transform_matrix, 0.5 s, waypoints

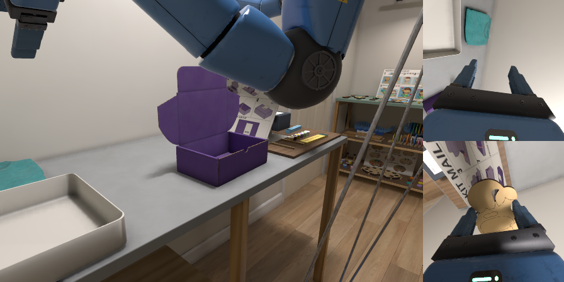R 752 -332 346, 14 -3 -99, 22 98 0, 79. L 477 483 363, 84 0 -54, 54 0 84, 70. Base. Camera -21 600 311, 64 -71 -28, -74 -67 0
right matrix: -0.966 0.219 0.137 0.752 0.216 0.976 -0.034 -0.332 -0.141 -0.003 -0.990 0.346; gripper: 0.079
left matrix: -0.002 0.544 0.839 0.477 1.000 0.000 0.002 0.483 0.001 0.839 -0.544 0.363; gripper: 0.070
base: 0.000 0.000 0.000

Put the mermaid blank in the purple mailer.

right matrix: -0.920 -0.259 0.292 0.588 -0.255 0.965 0.053 -0.283 -0.296 -0.026 -0.955 0.293; gripper: 0.070
left matrix: -0.001 0.544 0.839 0.477 1.000 -0.001 0.003 0.481 0.002 0.839 -0.544 0.364
base: 0.000 0.000 -0.001
